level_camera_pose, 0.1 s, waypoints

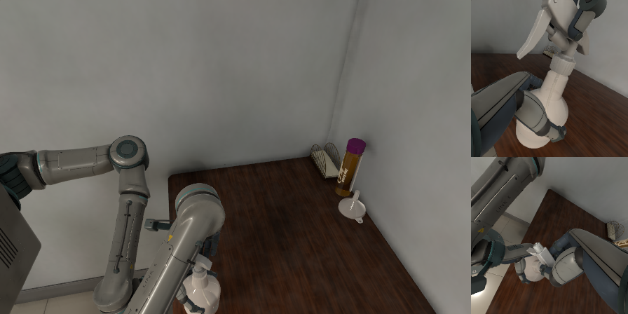R -99 622 403, -10 95 -30, 0 30 95, 13, tips 18 34 121, 21 62 122, 3 62 122, -12 59 119, -28 60 108. L -79 757 398, 79 58 -19, -27 5 -96, 76, tips 15 0 122, 22 -91 122, 5 -93 124, -12 -94 121, -27 -89 104. Camera 868, 0 63 78, 100 1 0
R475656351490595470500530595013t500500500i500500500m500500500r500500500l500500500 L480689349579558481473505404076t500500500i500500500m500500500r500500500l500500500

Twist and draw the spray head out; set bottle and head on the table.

R476656349506596472451527583000t502535480i499478492m501487494r500496499 L480689348573558462452503412062t498458492i498516501m502523497r500508501l500504501
